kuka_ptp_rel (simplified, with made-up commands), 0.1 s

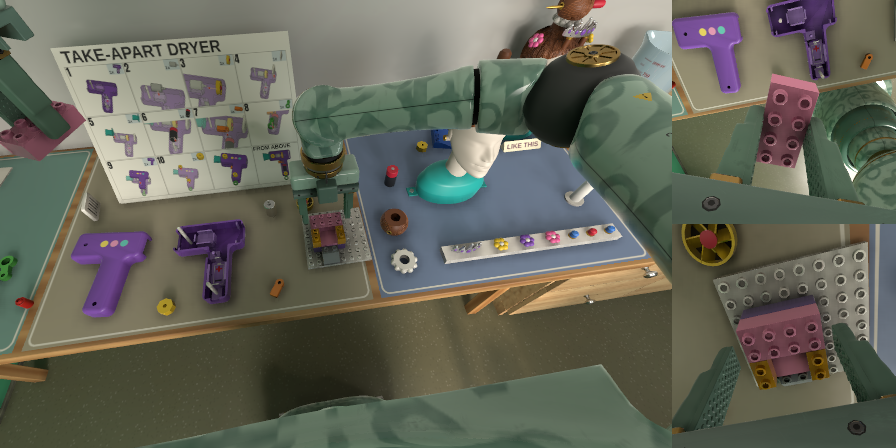R joints 93 14 -104 83 117 -90 94, 487 -41 66, -10 0 -99, 1 -100 -1, 71. L joints 127 52 -94 109 156 -126 78, 442 244 354, 0 0 -100, -42 -91 0, 31. Torso joints 284. Base. Head -9 57. Camera 157 -10 545, 53 -8 -84, -15 -99 0

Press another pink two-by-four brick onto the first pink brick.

R: PTP_REL {A1 2.35, A2 1.66, A3 0.32, A4 2.78, A5 1.87, A6 -1.26, A7 1.31}
L: PTP_REL {A1 -0.50, A2 -0.43, A3 0.19, A4 0.06, A5 -0.47, A6 0.41, A7 -0.30}
L: GRIP(1.3)
